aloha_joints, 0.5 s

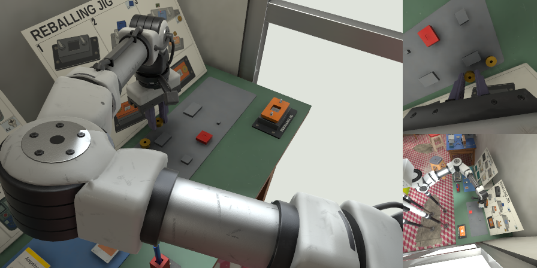R joints -23 98 98 97 -98 -81 -55, 725 -223 41, 0 -1 -100, 30 95 -1, 23. Torso joints 605. Base. Camera 397 197 546, 31 -62 -72, -88 -48 3
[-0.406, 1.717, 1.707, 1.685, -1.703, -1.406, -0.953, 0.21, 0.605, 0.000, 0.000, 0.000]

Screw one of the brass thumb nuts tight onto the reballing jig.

[-0.306, 1.818, 1.652, 1.767, -1.799, -1.438, -1.499, 0.00, 0.606, 0.000, 0.000, 0.000]
